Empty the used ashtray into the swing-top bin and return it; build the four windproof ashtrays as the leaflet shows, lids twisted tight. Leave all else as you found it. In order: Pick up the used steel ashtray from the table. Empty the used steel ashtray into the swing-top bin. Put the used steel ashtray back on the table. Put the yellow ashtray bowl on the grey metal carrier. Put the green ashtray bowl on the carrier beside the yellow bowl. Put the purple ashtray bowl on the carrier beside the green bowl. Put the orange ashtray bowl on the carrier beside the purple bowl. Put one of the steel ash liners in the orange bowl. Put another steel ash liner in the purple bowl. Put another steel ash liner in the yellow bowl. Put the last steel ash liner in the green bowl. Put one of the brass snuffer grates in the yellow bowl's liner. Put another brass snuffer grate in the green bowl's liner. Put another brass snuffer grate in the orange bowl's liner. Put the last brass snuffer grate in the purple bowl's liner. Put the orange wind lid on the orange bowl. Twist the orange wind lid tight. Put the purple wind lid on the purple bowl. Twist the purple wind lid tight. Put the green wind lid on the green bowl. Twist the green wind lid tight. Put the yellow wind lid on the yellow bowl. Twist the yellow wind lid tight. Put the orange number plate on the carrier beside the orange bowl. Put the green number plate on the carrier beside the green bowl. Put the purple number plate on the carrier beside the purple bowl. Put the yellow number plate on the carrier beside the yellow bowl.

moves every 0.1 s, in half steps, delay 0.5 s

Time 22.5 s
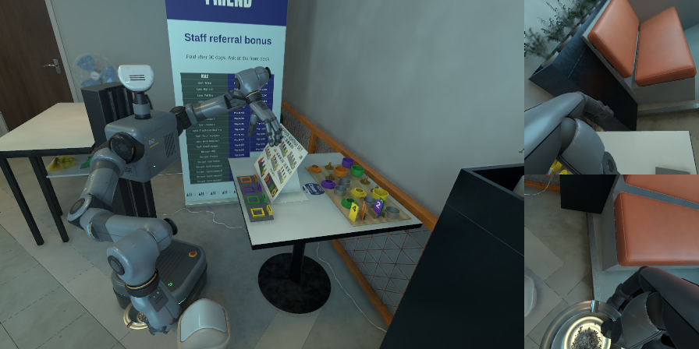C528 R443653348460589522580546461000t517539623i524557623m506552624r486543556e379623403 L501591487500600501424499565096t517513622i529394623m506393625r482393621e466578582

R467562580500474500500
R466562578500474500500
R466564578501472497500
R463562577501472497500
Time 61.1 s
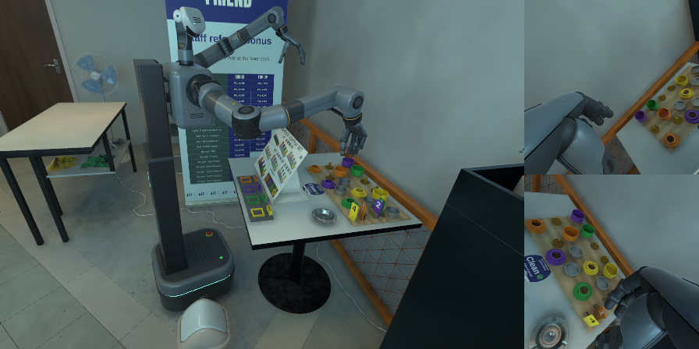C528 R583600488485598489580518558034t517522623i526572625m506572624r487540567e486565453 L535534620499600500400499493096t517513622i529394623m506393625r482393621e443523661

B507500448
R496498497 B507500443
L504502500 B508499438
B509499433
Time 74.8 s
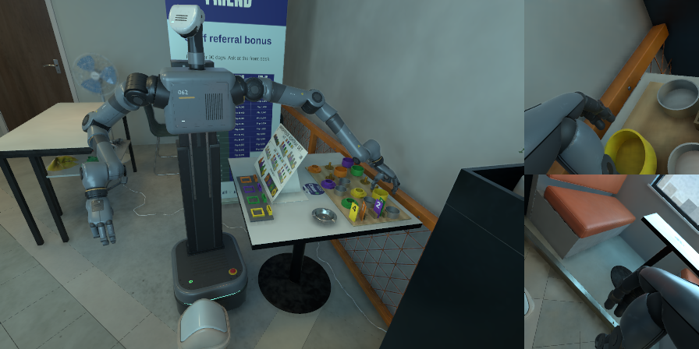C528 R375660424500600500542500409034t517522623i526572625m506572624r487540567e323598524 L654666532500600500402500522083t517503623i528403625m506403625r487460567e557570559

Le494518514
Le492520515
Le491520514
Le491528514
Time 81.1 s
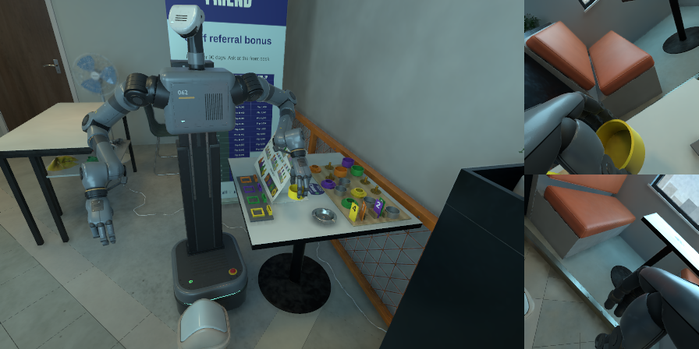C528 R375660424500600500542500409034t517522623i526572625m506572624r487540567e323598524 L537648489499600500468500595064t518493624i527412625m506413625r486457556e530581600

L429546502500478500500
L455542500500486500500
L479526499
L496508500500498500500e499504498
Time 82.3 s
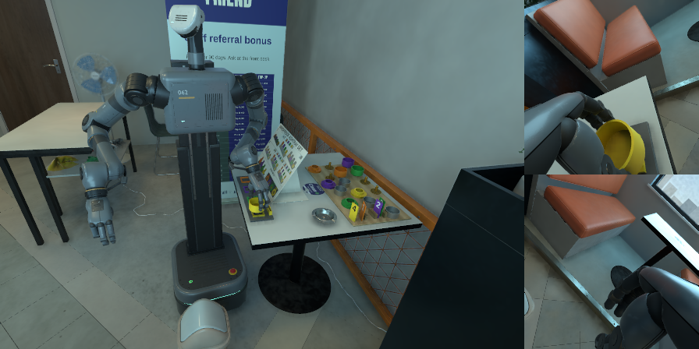C528 R375660424500600500542500409034t517522623i526572625m506572624r487540567e323598524 L498667492500600500441500580064t517493624i527412625m506412625r486457556e496606600

L504508500
hold
L503506501
L503506501502500499500
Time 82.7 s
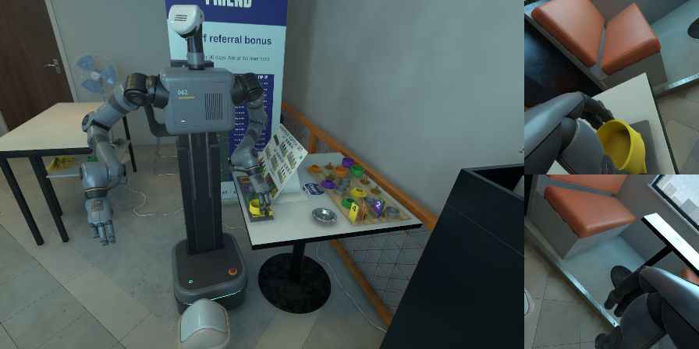C528 R375660424500600500542500409034t517522623i526572625m506572624r487540567e323598524 L499670492500600501441499580064t517493624i527413625m506413625r486457556e496607599

hold
hold
L502500499503488496500
L504500498506478495500
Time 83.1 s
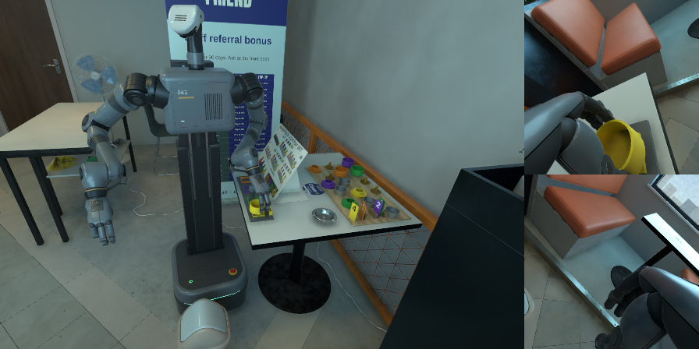C528 R375661424500600500542500409034t517522623i526572625m506572624r487540567e323598524 L499670491500600501441499580064t517493624i527413625m506413625r486457556e496607598

L502500499504470495500
L500500500501470497500
L499500503500480500500
hold
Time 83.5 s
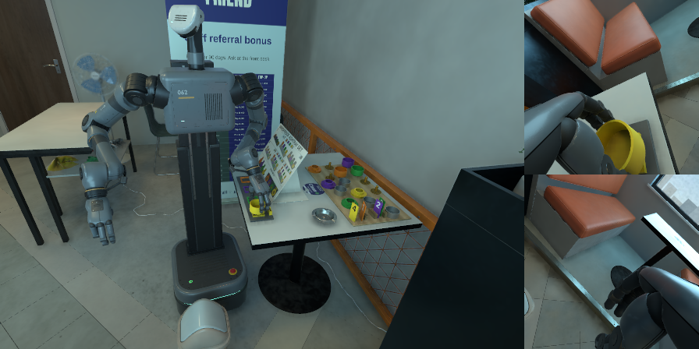C528 R375660424500600500542500409034t517522623i526572625m506572624r487540567e323598524 L499670491500600502441499580064t518493624i527413625m506413625r486457556e496608598

hold
hold
L500502500
L500504500t500476498i500510500m500511498
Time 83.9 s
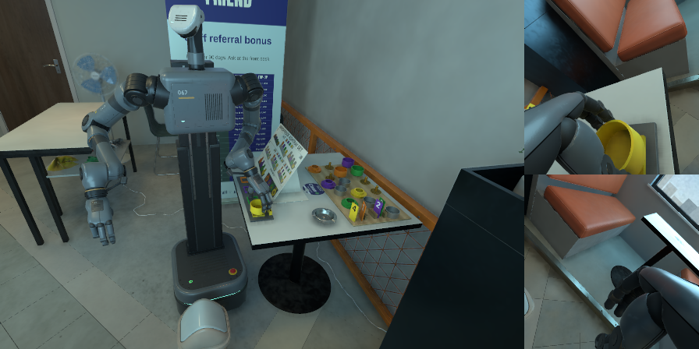C528 R375661423500600500542500409034t517522623i526572625m506572624r487540567e323598524 L500670491503600505426499567064t517493624i527413625m506413625r486457556e487612595

L501506497498500501500
L502508499
hold
hold
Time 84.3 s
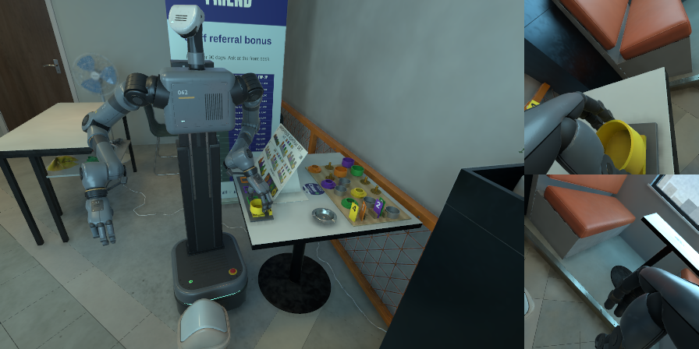C528 R375660424500600500542500409034t517522623i526572625m506572624r487540567e323598524 L500669492502600505424499565064t517493624i527413625m506413625r486457556e486612594

L502502499
L503506501
L503506501
L501504502
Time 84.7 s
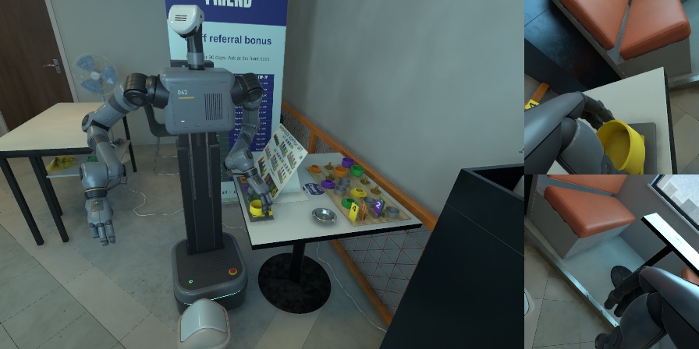C528 R375660424500600500542500409034t517522623i526572625m506572624r487540567e323598524 L499671491502600504424499565064t516493624i527413625m506413625r486457556e486612594

hold
L503504501
Lt503476498
hold
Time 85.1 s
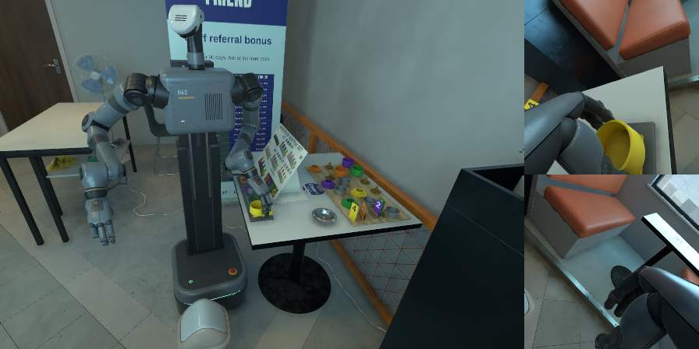C528 R375660424500600500542500409034t517522623i526572625m506572624r487540567e323598524 L500671491502600504424499565064t516493624i527413625m506413625r486457556e486612594

hold
L503506501
hold
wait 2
L503502501t501488500i500505500m500506500
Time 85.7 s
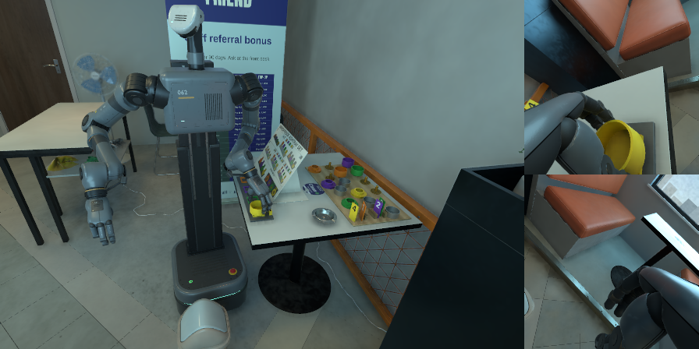C528 R375661424500600500542500409034t517522623i526572625m506572624r487540567e323598524 L499671491502600503424499565064t517493624i527413625m506413625r486457556e486612594

L503504501t500499500i500500501m500501500
Lt500501500i500499500m500499500
L501500502t500501500i500498500m500498500
L501484502t500501500i500498500m500497500
L503466501499502498500i500499500m500499500
L519458497499508498500t500506500i501494500m500494500r500501502
L540458495500516500500t500508500i501493500m500492500r500501505
L566460493501524502500t500506500r500501505
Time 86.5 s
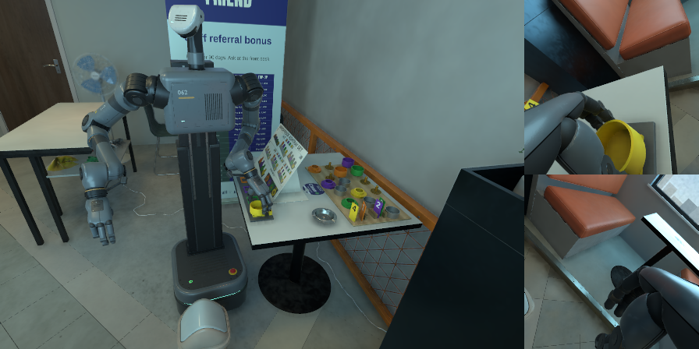C528 R375661424500600500542500409034t517522623i526572625m506572624r487540567e323598524 L500672491502600504424499565067t517496623i527412625m506413625r486457556e486612594

L584458493501530502500r500501505e582474512
L595458492498532501500r500501505e594464512
L600458494498532501500r500501504
L601460495500528500500r500501504
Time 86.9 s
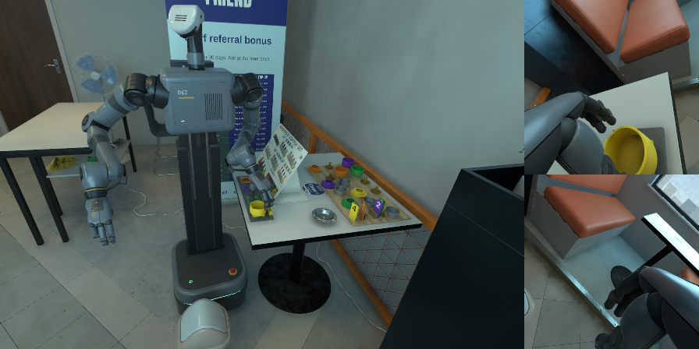C528 R375660424500600500542500409034t517522623i526572625m506572624r487540567e323598524 L503665491503600503427500568075t517499624i528407625m506408625r486457557e487611596

L599462496500526500500
L600466498498522501500
L602468502498518501500
L604470505500516500500e560434499
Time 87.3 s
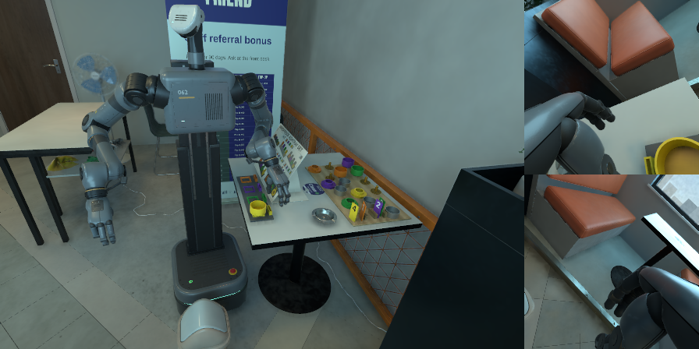C528 R375661424500600500542500409034t517522623i526572625m506572624r487540567e323598524 L521656489502600503443499582085t517504623i528403625m506403625r487459564e503606598

L603470508500512500500
L604472510500508500500
L604476514
L602478520498498501500
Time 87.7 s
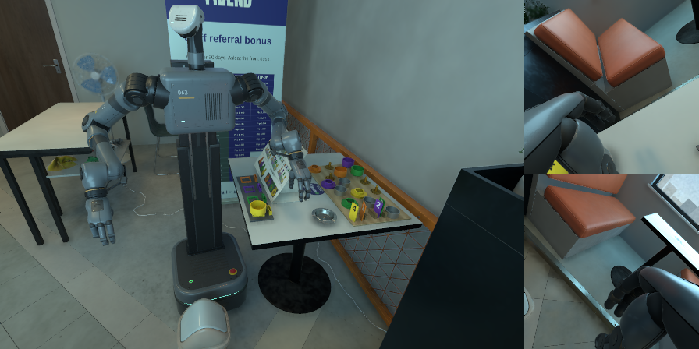C528 R375660424500600500542500409034t517522623i526572625m506572624r487540567e323598524 L540649489502600502458499591085t517504623i528403625m506403625r487460567e521594599

L600480525498494501500
L600482532500488500500
L598484538500482500500
L595490546500474500500
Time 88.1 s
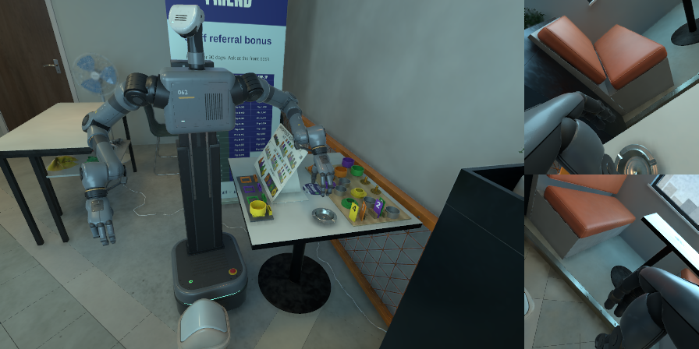C528 R375660424500600500542500409034t517522623i526572625m506572624r487540567e323598524 L566642490502600502468499595085t517504623i528403625m506403625r487460567e532581598

L592494552500470500500e504496498
L584496558499466498500
L574500561501464497500
L563504562502464499500
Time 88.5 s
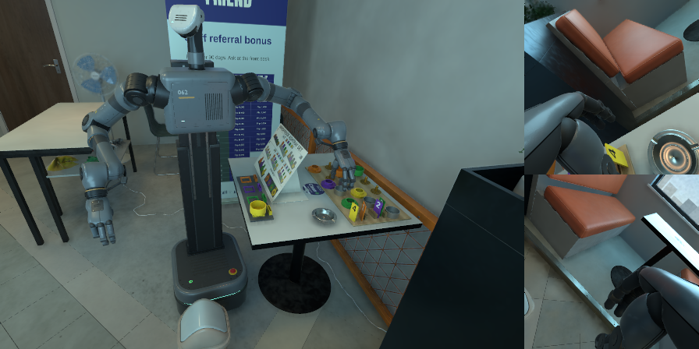C528 R375660424500600500542500409034t517522623i526572625m506572624r487540567e323598524 L585638495502600501464499593085t517504623i528403625m506403625r487460567e537575596

L553506560500464500500
L547508561500462500500
L544508563500462500500
L539510563499464498500
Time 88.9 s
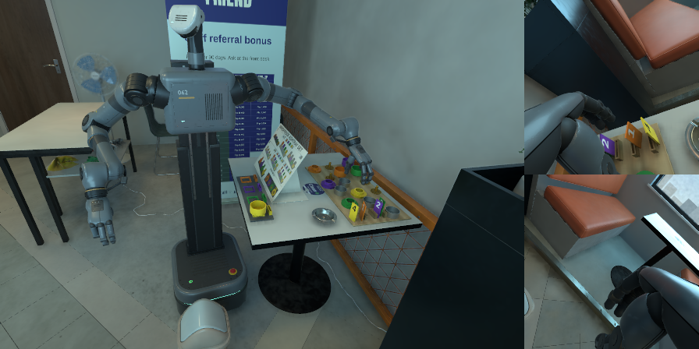C528 R375660424500600500542500409034t517522623i526572625m506572624r487540567e323598524 L605636506501600501445500583085t517504623i528403625m506403625r487460567e537575595

L536512565501464497500
L534514566502464499500
L531514565500464500500e490510503
L528516569500464500500e490510503
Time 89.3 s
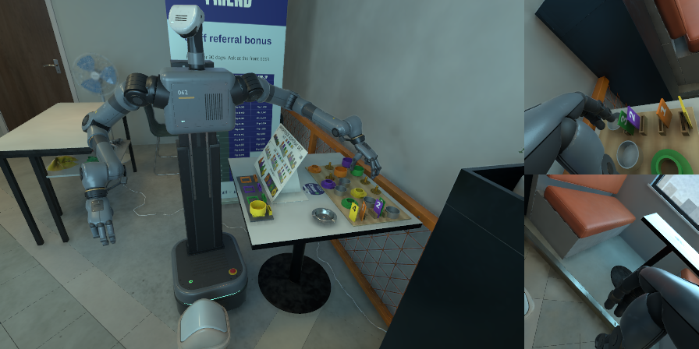C528 R375660424500600500542500409034t517522623i526572625m506572624r487540567e323598524 L619638521501600501422500562085t517504623i528403625m506403625r487460567e535578596

L526516572500464500500e490514503
L525518575500464500500e489516501
L525518575500464500500e492516497
L522522578500464500500e492516497
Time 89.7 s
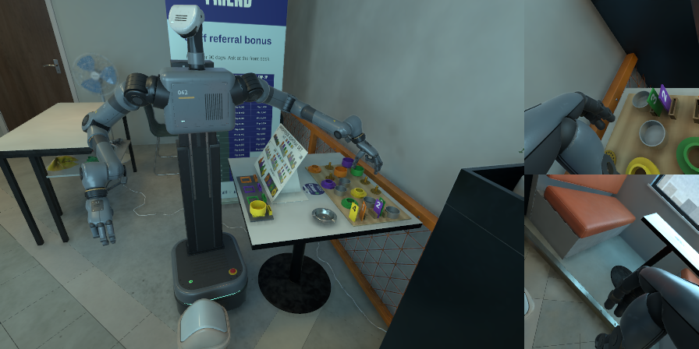C528 R375660424500600500542500409034t517522623i526572625m506572624r487540567e323598524 L627640535501600502408500538085t517504623i528403625m506403625r487460567e533581597

L521524581502464499500e494516496
L521526586502464499500e495514496
L520528591499464498500e498516492
L520532596499464498500e501514488
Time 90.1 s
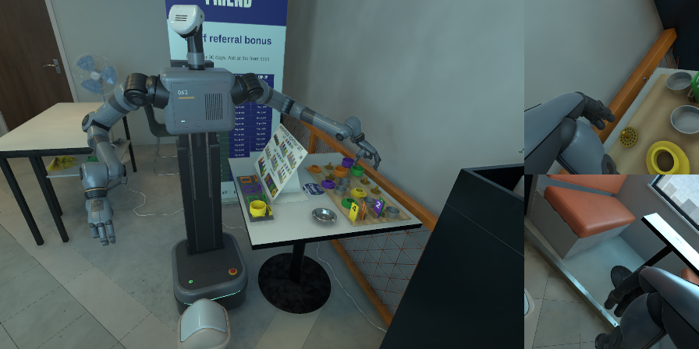C528 R375660424500600500542500409034t517522623i526572625m506572624r487540567e323598524 L632643549500600501401500515085t517504623i528403625m506403625r487460567e531584598

L520536596500466500500
L517542590500470500500
L513544583502474499500
L510542563502482499500
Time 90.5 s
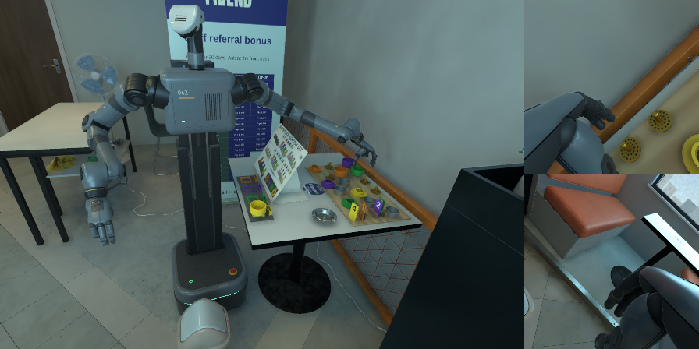C528 R375660424500600500542500409034t517522623i526572625m506572624r487540567e323598524 L637648567500600501401500488085t517504623i528403625m506403625r487460567e530587597

L508534537501490497500
L503520514
L499506503500500500500
hold
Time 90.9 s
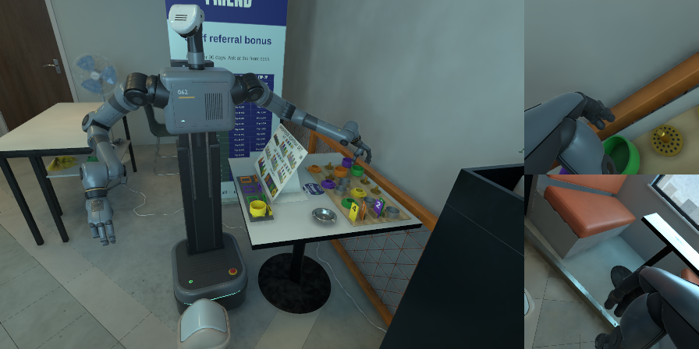C528 R375660424500600500542500409034t517522623i526572625m506572624r487540567e323598524 L642657590500600500408500461085t517504623i528403625m506403625r487460567e531590593

hold
L502516499
L504532498
L503536496
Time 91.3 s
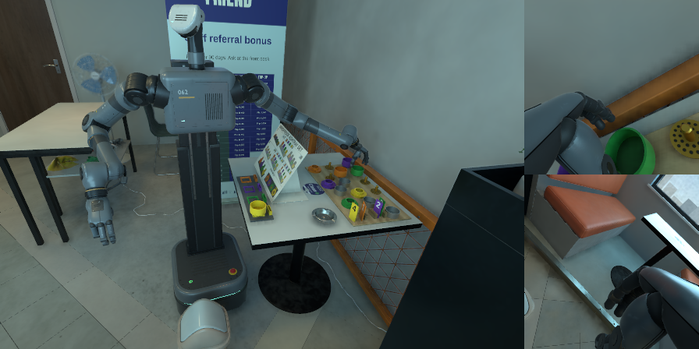C528 R375660424500600500542500409034t517522623i526572625m506572624r487540567e323598524 L643663597501600501411501455085t517504623i528403625m506403625r487460567e533593589

L502532499t500497500i500501500m500503500
L500520500t500494500i500503500m500505500
L500510500m500505500
L500504500t499495500i500503499m500505500
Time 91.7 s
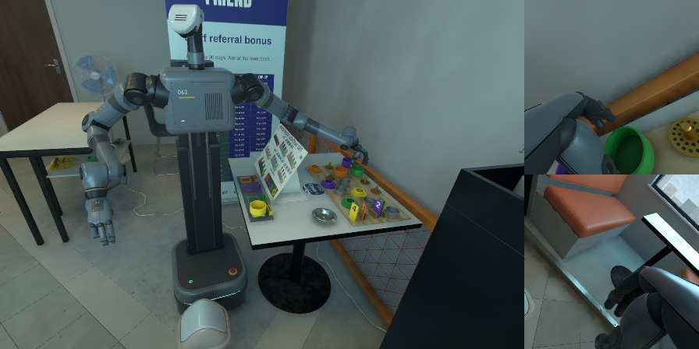C528 R375660424500600500542500409034t517522623i526572625m506572624r487540567e323598524 L643664597501600501411501455085t517504623i528403625m506403625r487460567e533593588

Lt499495500i500503499m500505500
Lt500495500i500504500m500505500
Lt500495500i499506500m500505500
Lt501500500i499506500m500501500
